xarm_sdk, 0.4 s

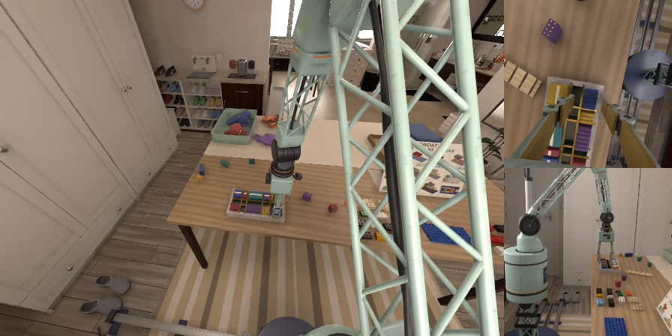R 565 169 85, 0 0 -100, -100 -3 0, 72. Base. Camera 61 220 783, 73 10 -67, 13 -99 0
arm.set_servo_cartesian([565.0, 168.5, 84.7, -179.7, 0.2, -88.4])
arm.set_gripper_position(348)
base.move(0.0, 0.0, 0.0)

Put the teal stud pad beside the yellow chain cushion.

arm.set_servo_cartesian([632.3, 235.0, 92.1, -179.9, 0.0, -77.2])
base.move(-0.1, 0.0, 0.0)
